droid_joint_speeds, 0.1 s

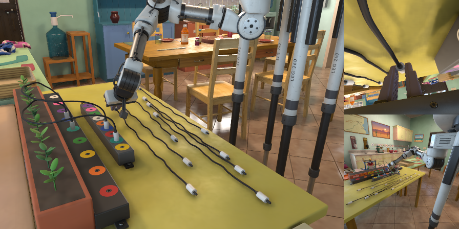R joints 37 102 -127 96 73 -94 -29, 751 -157 31, -1 -75 -66, 100 -3 2, 13. Torso joints 673. Base. Camera 1079 862 434, -46 -80 -38, -87 49 1

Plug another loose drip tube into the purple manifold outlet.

[0.58, 0.13, 0.52, 0.14, 0.27, 0.39, 0.39, 1.00, 0.018, 0.000, 0.000, 0.00]
